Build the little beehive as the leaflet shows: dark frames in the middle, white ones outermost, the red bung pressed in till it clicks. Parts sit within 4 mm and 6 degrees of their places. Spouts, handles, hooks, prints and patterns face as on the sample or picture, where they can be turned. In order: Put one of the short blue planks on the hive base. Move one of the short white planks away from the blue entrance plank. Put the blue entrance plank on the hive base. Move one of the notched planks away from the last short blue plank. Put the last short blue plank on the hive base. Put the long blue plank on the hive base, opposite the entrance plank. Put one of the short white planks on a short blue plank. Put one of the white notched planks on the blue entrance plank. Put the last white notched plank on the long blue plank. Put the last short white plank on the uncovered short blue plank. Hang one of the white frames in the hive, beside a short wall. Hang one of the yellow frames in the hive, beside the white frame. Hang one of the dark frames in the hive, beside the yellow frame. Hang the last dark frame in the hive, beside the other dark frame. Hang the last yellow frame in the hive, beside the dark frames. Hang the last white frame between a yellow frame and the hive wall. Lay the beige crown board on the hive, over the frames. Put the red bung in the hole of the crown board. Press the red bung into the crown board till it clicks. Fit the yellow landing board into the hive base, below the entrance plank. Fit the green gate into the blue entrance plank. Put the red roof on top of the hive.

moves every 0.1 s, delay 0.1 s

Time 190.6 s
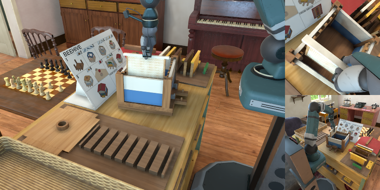C532 R505592458481580444530560574000t521577598i523618618m505540564e592500456

R499531495
R500530496
R500525497
R500519498
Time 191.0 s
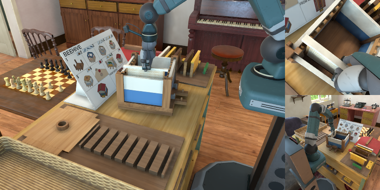C532 R505605456481580444530560574000t521577598i523618618m505540564e587502456

R500513499
R500510500
R500508500
R500507500
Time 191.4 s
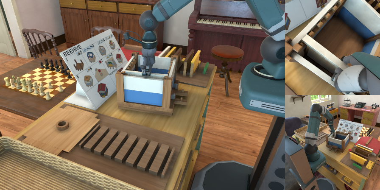C532 R505609455481580444530560574000t521577598i523618618m505540564e585504456

R500504500
hold
hold
Rt499500500i502512492
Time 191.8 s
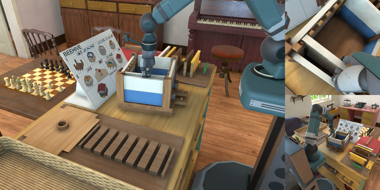C532 R505610455481580444530560574000t521577598i523618618m505540564e584504456

Rt500500499i503509494
Rt501500500i504508493
Rt500500501i502508492
Ri501513489
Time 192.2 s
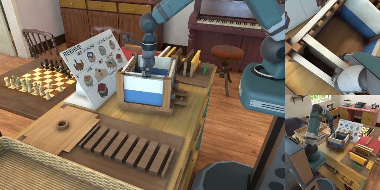C532 R505610455481580444530560574000t521577598i527629610m505540564e584504456

Ri500510492
Ri499505496
Rt500500499
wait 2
R500491499
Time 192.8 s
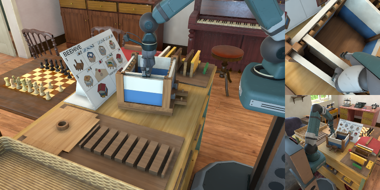C532 R504610455481580444530560574000t521577598i526640602m505540564e584504456

R501481499500501500500
R507477508500506500500
R513479521500511500500
R519482532500516500500
